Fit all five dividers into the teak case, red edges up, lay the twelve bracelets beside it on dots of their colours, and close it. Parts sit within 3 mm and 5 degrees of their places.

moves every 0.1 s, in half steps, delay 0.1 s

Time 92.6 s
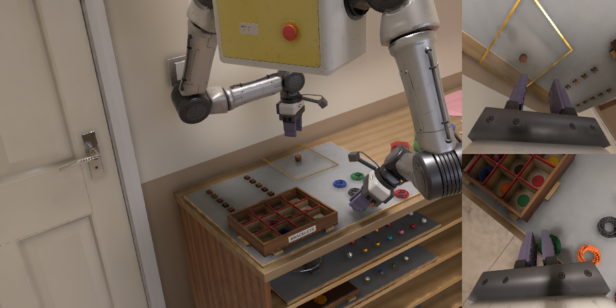C525 R566701576434574517525500597012e596636493 L535682662500600500456500410040e459636632

R400462485489500502500
R393484484489498502500
R389496482489498502500
R389502482489500502500
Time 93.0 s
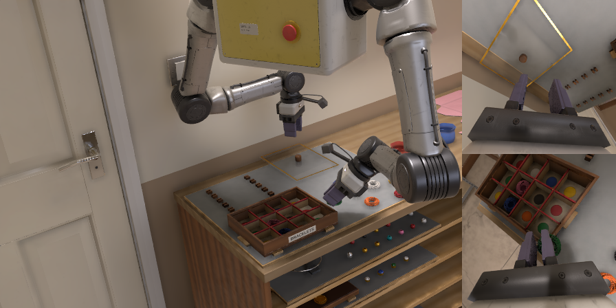C525 R546694573433574511524508597012e587635490 L535682661500600500456500410040e459636632

R389504482487500504500
R390504481488500505500
R392504482490500504500e439496507
R392504482489500502500
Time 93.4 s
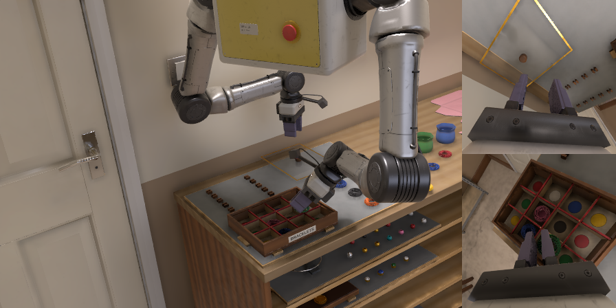C525 R524695569431572504524517596012e573635491 L535682662500600500456500410040e459636632

R393504484489500502500
R397504482490500504500
R412502483490500504500
R430502488
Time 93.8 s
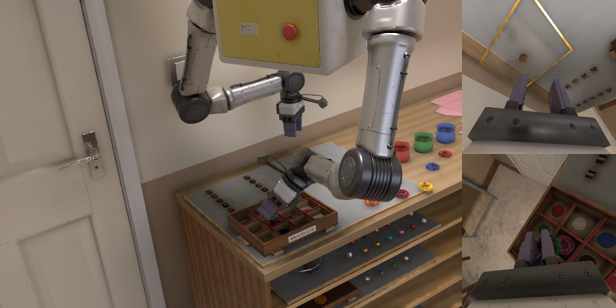C525 R502696565430571499523525594012e559634493 L535682662500600500456500410040e459635632

R461502495496500501500
hold
hold
hold
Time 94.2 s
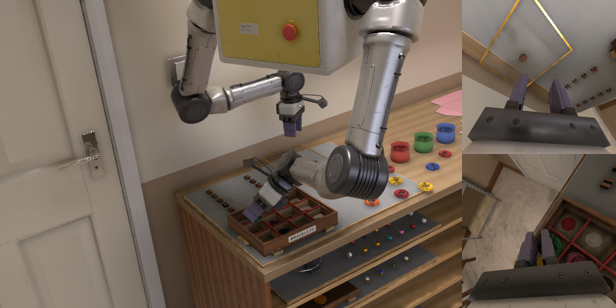C525 R494696564429570497523528593012e553632495 L535682662500600500456500410040e459635632

R501520499
R501540499500502500500
R503544500
R503532500500502500510
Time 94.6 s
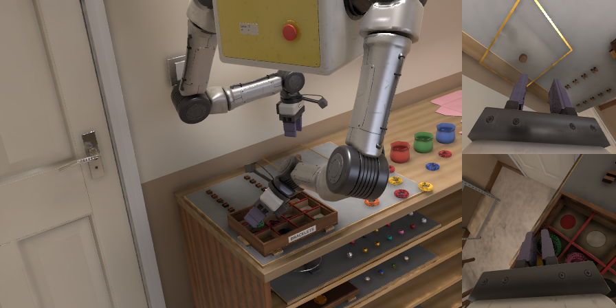C525 R495701564429570497524528593012e553633496 L535682662500600500456500410040e459635632

R500518500500500500506
R500506500
hold
hold
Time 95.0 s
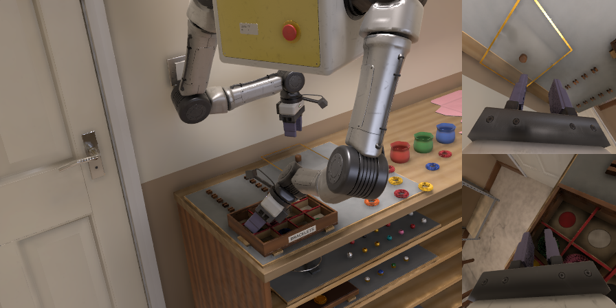C525 R495705564429570497524528593022e554634498 L535682662500600500456500410040e459635632

hold
hold
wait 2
R501466501
R508434506501500499500e505492476
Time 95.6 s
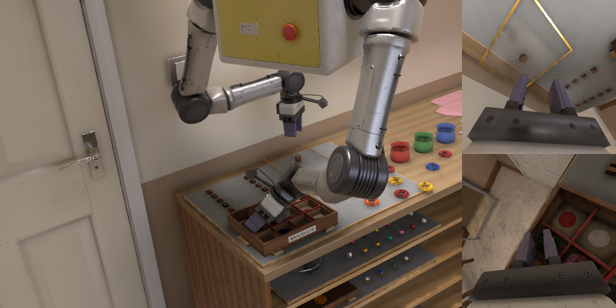C525 R495704564429570497524528593018e554634498 L535682662500600500456500410040e459635632

R534436526504500499500
R564460547507500496500
R582482563510500496500
R585496566510498496500
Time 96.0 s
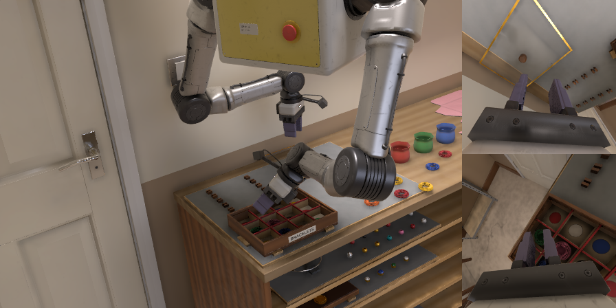C525 R504693571430572500525524594018e557634495 L535682661500600500456500410040e459635632

R586504565509498498500
R587504566510500496500
R587504566511500498500
R585504566511500498500
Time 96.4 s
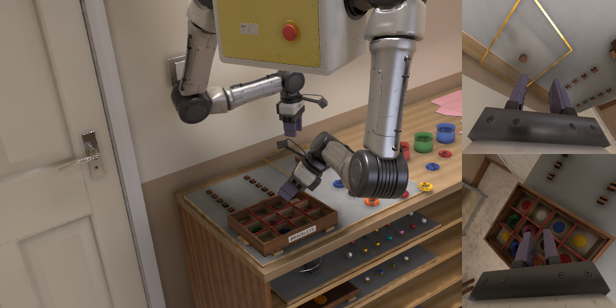C525 R521693584432573505524516596018e565639503 L535682662500600500456500410040e459635632

R586506568511500498500e553518546
R585506566510500496500
R586508565509500498500
R585510563510500499500
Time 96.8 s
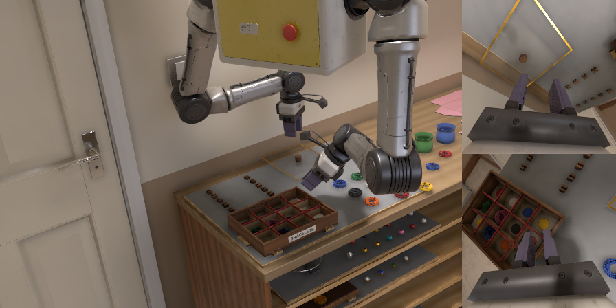C525 R539694598433574510524509597018e576643512 L535682662500600500456500410040e459635632

R582516563510500499500
R579522560510500499500
R562532547509502498500
R542538532
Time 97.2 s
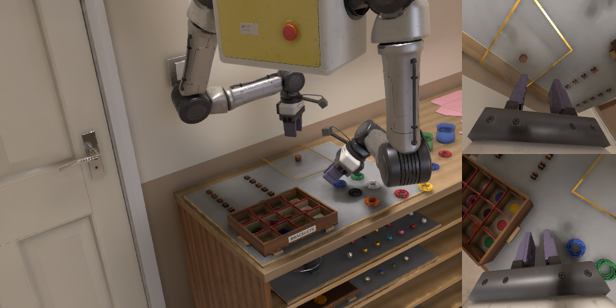C525 R556698611433573515524502597018e585644523 L535682662500600500456500410040e459635632

R519528515501500499500
hold
hold
hold
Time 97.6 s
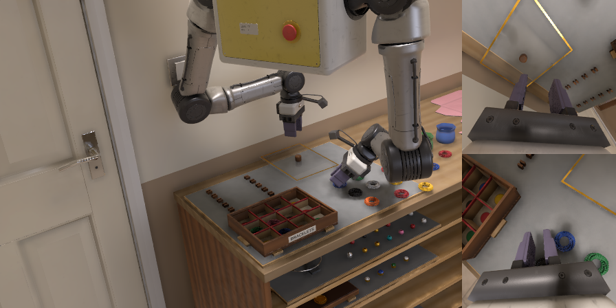C525 R560703614434573517525500597018e587645528 L535682662500600500456500410040e459635632

hold
hold
R506506530
R511514557
R509528554
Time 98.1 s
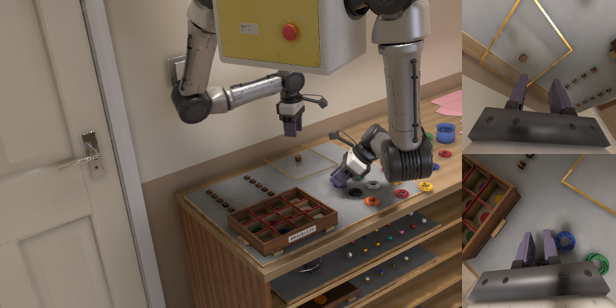C525 R560703615434573516525501597018e587645530 L535682661500600500456500410040e459635632

R505538523500502500489
R501532499500502500500
R500512497
R500500503501498499500
